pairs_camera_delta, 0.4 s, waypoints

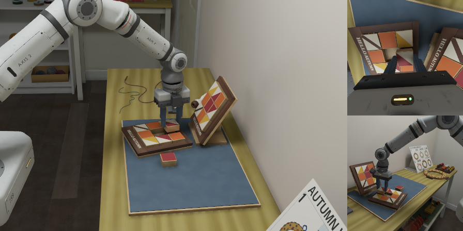R -9 21 1452, -4 88 47, 92 -15 37, 45. Base. Camera 780, 4 -88 -47

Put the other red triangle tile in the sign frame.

position x=+0 y=+3 z=+2 rotation rx=+0.0 ry=+0.2 rz=+0.1 grip=-8 | base forward=+0 left=+0 turn_left=+0.0
